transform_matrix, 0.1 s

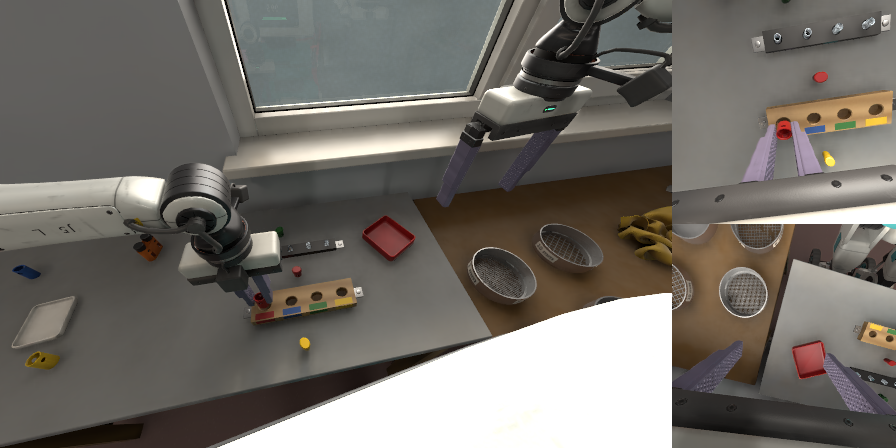R 364 -362 224, 0 0 -100, 0 100 0, 128. L 357 67 68, 0 0 -100, -12 -99 0, 23. Base. Camera 144 -23 495, 62 -19 -76, -30 -95 0
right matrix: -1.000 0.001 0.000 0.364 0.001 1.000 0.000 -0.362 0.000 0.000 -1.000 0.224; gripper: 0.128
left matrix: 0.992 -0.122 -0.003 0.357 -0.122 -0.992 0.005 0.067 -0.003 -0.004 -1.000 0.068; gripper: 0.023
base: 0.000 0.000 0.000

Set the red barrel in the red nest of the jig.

left matrix: 0.992 -0.123 -0.004 0.358 -0.123 -0.992 0.004 0.067 -0.004 -0.004 -1.000 0.066; gripper: 0.018
